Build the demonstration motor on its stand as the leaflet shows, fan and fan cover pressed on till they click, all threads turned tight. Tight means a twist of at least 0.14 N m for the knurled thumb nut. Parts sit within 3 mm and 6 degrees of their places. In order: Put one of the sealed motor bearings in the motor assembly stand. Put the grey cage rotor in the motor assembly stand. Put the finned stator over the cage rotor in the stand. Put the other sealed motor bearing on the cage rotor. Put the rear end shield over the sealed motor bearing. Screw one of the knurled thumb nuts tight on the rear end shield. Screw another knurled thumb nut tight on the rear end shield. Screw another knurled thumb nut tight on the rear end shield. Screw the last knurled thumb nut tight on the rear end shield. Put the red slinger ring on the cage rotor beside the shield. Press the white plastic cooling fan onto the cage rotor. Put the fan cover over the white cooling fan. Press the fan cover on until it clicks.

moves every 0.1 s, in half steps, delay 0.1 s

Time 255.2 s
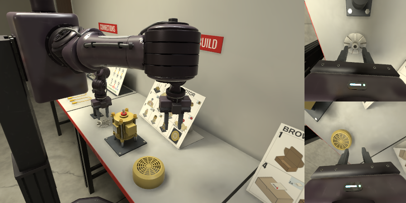C525 R522600402500600501600500508041e508513332 L427646497500600500583500556044e383533540

R496498502
R497498505 L498498499
hold
hold
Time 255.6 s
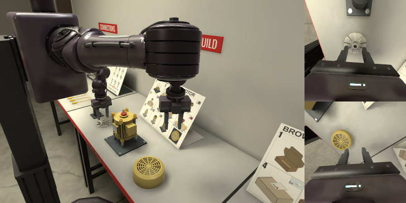C525 R522600403500600500600500508041e509513333 L427646497500600500583500556044e383533540

hold
L498518499
L497534500
L497534500
L497524500e501518496
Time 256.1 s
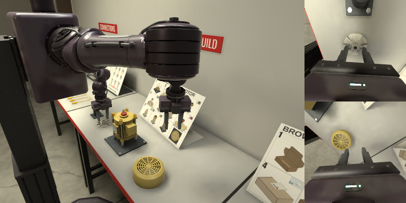C525 R522600403500600500600500508041e509513333 L427650497500600500583500556044e384535540

L497512500e499514494
hold
hold
L498500499500500500460
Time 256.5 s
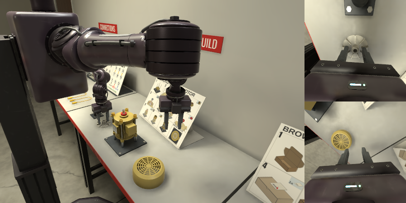C525 R522600403500600500600500508041e509513333 L427653497500600500583500556044e384538539

L498500499500500500460
L498498499500500500460
L497498500500500500462
hold
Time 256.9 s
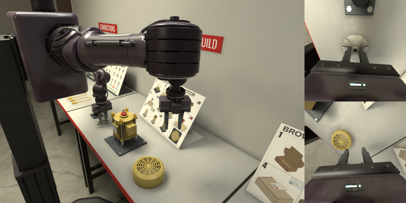C525 R522600403500600500600500508041e509513333 L427653497500600500583500556023e384538539

L498500499
hold
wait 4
L498472499
L502442497
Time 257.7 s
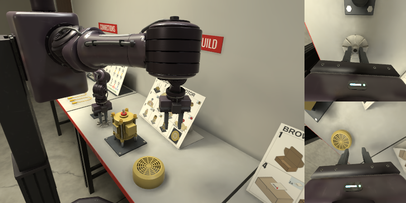C525 R522600403500600500600500508041e509513333 L427653497500600500583500556022e385538539

L511414488500496500500
L519396477500494500500
L530392465502492501500
L541398453502490501500
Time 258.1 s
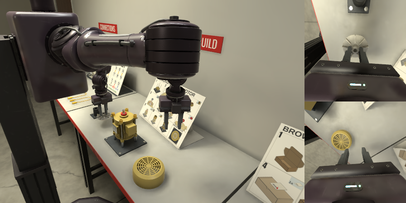C525 R522600403500600500600500508041e509513333 L430636494501600500581500558022e383531541

L553406442500488500500e592450487
Re502496504 L559412434499486502500e613420475
L562420429499486502500e615408459
L565428426500484500500e604414446
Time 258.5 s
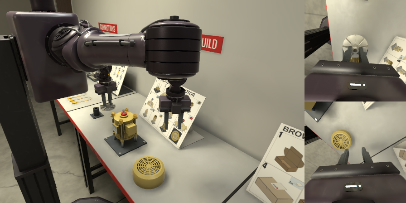C525 R522600403500600500600500508041e509512333 L441614482500600500576500566022e402518538

L567434422500484500500e595422435
L570440422500484500500e584438429
L569456423498484499500
L562474429498484499500e564484437
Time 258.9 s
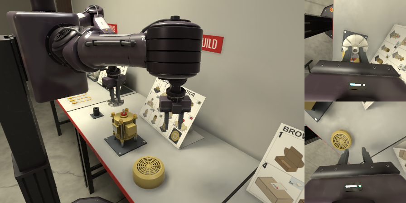C525 R522600403500600500600500508041e509512333 L457600465500600500567500574022e423501524

L542504451500488500500e549482444
L522526476e531498466
L506522492e513510492
R494498501 Le503506500
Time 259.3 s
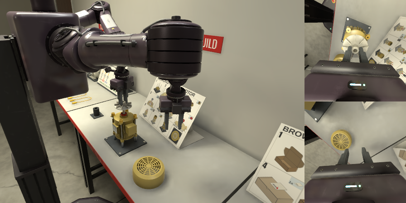C525 R523600403500600500600500508041e509512333 L467599454499600500560500580022e435499512

hold
hold
hold
hold
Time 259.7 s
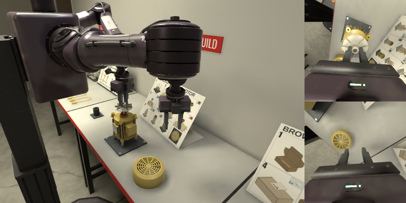C525 R522600403500600500600500508041e509513333 L467600454500600500561500580022e435499512

hold
hold
hold
hold
